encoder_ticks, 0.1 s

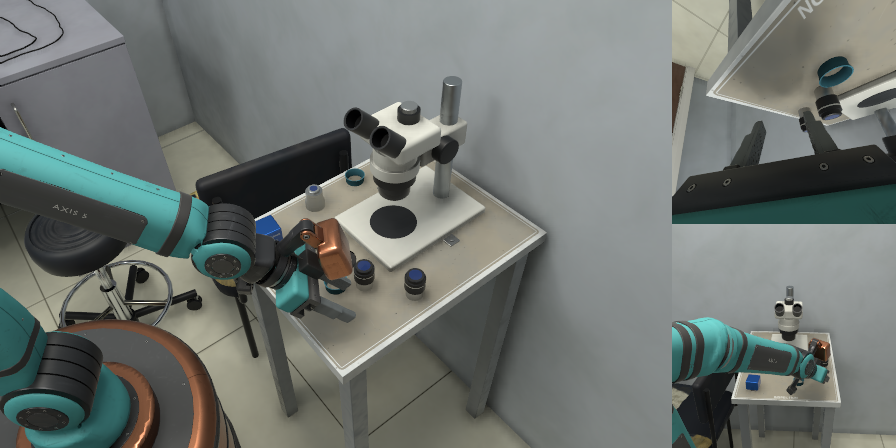R joints 4 -16 141 1 9 -1, 575 -33 63, 71 -4 -70, 7 100 0, 54. Camera 516 -572 777, 7 70 -71, 99 -16 -5
2090,1869,3657,2057,2150,2041,54

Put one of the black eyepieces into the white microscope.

2052,1857,3633,2043,2203,2053,54
